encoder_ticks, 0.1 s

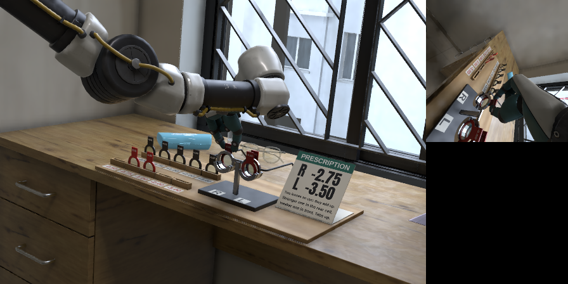R joints 44 26 41 -117 79 58, 614 -287 121, 43 1 -90, 3 100 3, 6, tips 16 32 124, 16 60 126, 7 45 63, -10 43 56, -22 42 51. Torso joints 373. Camera -420 -990 431, 79 57 -24, 60 -80 8
2550,2338,2509,722,2949,2707,6,16,32,124,16,60,126,7,45,63,-10,43,56,-22,42,51,373

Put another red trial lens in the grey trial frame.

2550,2338,2509,721,2949,2707,0,16,38,122,17,52,124,7,45,63,-11,42,56,-21,42,51,373
